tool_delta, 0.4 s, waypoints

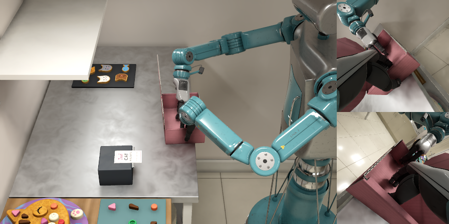R 48 1116 1467, -18 98 -3, 6 -2 -100, 30, tips 15 24 124, 21 69 125, 4 69 125. L 69 1101 1310, -11 99 -1, 7 0 -100, 28, tips 16 -31 123, 21 -73 125, 4 -73 125. Base. Camera 2015, 0 60 80, 100 0 0

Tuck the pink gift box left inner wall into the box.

R503499515503501500510t502499501i501517502m500500500 L498504501501500500493t500497499i500505500m500503500 B500500500
